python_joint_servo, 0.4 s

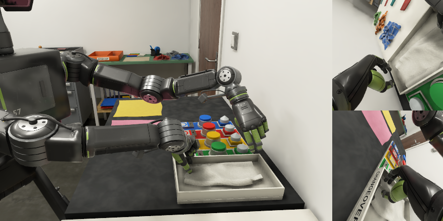R joints 78 -13 -86 36 -62 57 84, 539 211 41, 30 27 -92, -54 84 7, 26, tips 15 27 124, 24 68 126, 6 68 125, -10 40 66, -21 39 59. L joints 69 27 -27 46 58 -72 -65, 705 317 112, 31 21 -93, -54 84 1, 28, tips 15 -25 124, 24 -68 126, 6 -68 125, -10 -40 66, -22 -40 60. Torso joints 395. Base. Camera 804 -361 494, -48 79 -38, 86 51 -2
right.servo_j([1.364, -0.225, -1.497, 0.620, -1.082, 0.996, 1.470])
right.gripper.move(0.026)
right.move_thumb(0.015, 0.027, 0.124)
right.move_index(0.024, 0.068, 0.126)
right.move_middle(0.006, 0.068, 0.125)
right.move_ring(-0.010, 0.040, 0.066)
right.move_little(-0.021, 0.039, 0.059)
left.servo_j([1.196, 0.467, -0.479, 0.810, 1.021, -1.263, -1.141])
left.gripper.move(0.028)
left.move_thumb(0.015, -0.025, 0.124)
left.move_index(0.024, -0.068, 0.126)
left.move_middle(0.006, -0.068, 0.125)
left.move_ring(-0.010, -0.040, 0.066)
left.move_little(-0.022, -0.040, 0.060)
torso.move(0.395)
base.move(0.000, 0.000, 0.000)

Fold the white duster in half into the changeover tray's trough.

right.servo_j([1.358, -0.230, -1.497, 0.607, -1.082, 0.996, 1.460])
right.move_thumb(0.015, 0.026, 0.124)
right.move_index(0.024, 0.068, 0.125)
right.move_middle(0.006, 0.067, 0.125)
right.move_little(-0.021, 0.039, 0.060)
left.move_index(0.024, -0.068, 0.125)
left.move_little(-0.021, -0.040, 0.060)
